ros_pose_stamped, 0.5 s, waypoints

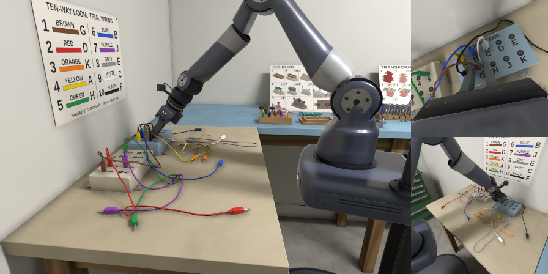R 678 -7 71, 60 7 -79, 11 -99 -1, 23. Base. Camera 193 771 349, 33 -89 -32, -94 -35 -1
pose: {position: {x: 0.6780, y: -0.0073, z: 0.0708}, orientation: {x: -0.946, y: -0.048, z: -0.321, w: 0.023}}
gripper: {position: 0.0234}
base: {forward: 0.0000, left: 0.0000, turn_left: 0.000}

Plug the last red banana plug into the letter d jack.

pose: {position: {x: 0.6650, y: -0.0056, z: 0.0904}, orientation: {x: -0.945, y: -0.048, z: -0.324, w: 0.022}}
gripper: {position: 0.0238}
base: {forward: -0.0001, left: 0.0000, turn_left: 0.000}
